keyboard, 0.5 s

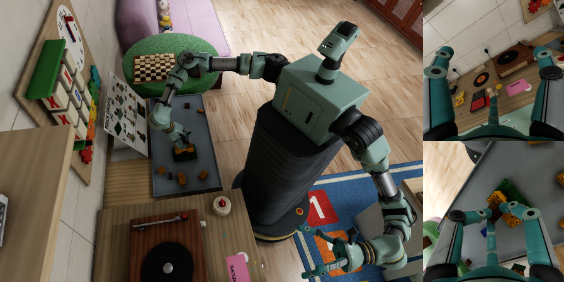R -104 1017 757, 41 90 18, -82 45 -37, 20, tips 0 -11 142, 21 7 145, -20 5 145. L 314 790 168, -100 7 -5, -5 -3 100, 142, tips 0 82 147, 71 -41 147, -71 -41 147. Base. Camera 1138, 3 80 60, 100 -3 0

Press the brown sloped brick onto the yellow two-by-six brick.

R> d14 f14 w1 e7 x15 index -2 -1 -1 middle 1 0 -1
